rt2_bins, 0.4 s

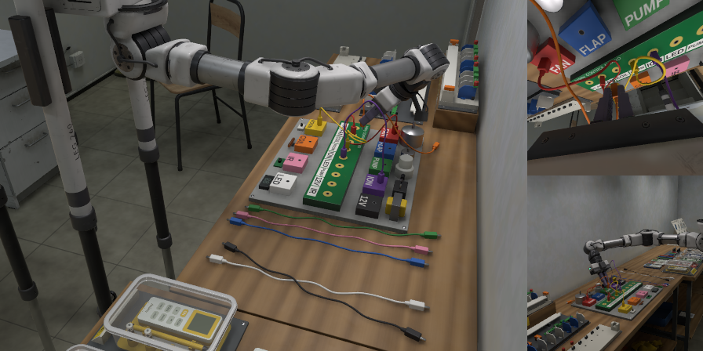R 713 245 106, -56 20 -80, -35 -94 1, 11. Base. Camera 799 -908 677, -25 80 -55, 95 30 0

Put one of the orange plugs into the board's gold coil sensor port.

0 117 133 122 131 138 137 255 128 128 128
